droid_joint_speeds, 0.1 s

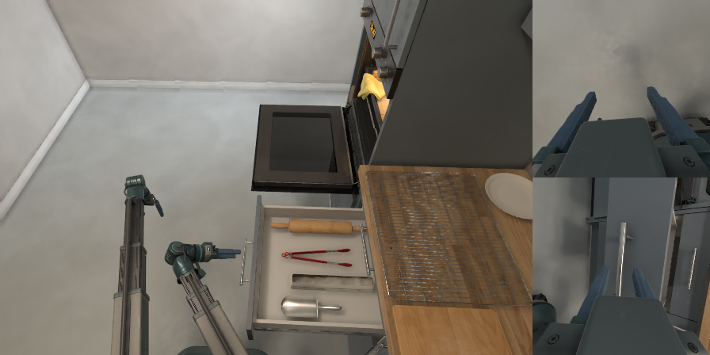R joints -37 48 56 -59 -106 19, 519 -63 674, 27 -82 -50, -1 -52 85, 36. L joints 16 152 190 0 -90 -16, 766 372 554, 1 0 -100, -1 -100 0, 80. Torso joints 304. Camera -52 -231 1854, 63 4 -77, 5 -100 -1

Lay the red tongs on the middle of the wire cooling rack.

[0.00, 0.002, 0.002, 0.03, 0.01, 0.01, 0.55, -0.01, 0.000, -0.001, 0.00, 0.00, 0.01, 0.00, 0.047]
